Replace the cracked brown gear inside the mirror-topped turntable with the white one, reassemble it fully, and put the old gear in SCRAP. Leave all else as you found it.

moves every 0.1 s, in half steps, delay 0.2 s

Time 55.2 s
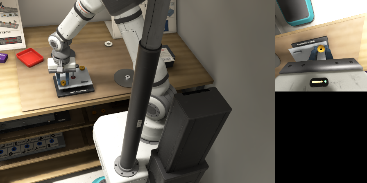C545 R444725481500600500402500481024e496596451

R478490481500586500500
R477498479500590500500
R479504479500592500500
R476510480500592500500
R476514480500592500500
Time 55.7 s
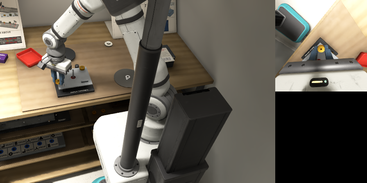C545 R439722476500600500415500553023e495595448

R476518480500592500500
R479522479500594500500
R479528479500594500500
R476538480500592500500
R478550481500586500500
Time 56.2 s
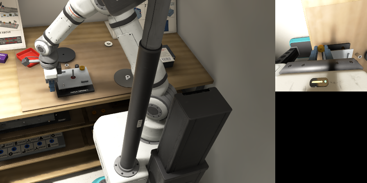C545 R432728471500600500486500599023e489599447

R484554486499564502500
R493550492499538502500
R497538497500518500500
R499524497500506500500
R500512500
